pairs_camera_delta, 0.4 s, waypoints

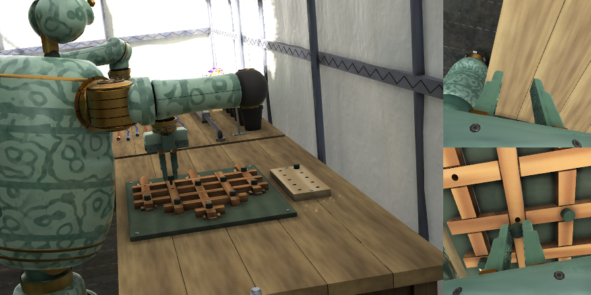R -137 73 1785, 10 97 23, 96 -15 21, 15. L -306 -99 2154, 10 97 23, 97 -15 20, 37. Base. Camera 515, -10 -97 -23

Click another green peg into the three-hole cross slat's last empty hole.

R: position x=+3 y=+11 z=+4 grip=-15 | L: position x=+0 y=+0 z=+0 | base forward=+0 left=+0 turn_left=+0.0
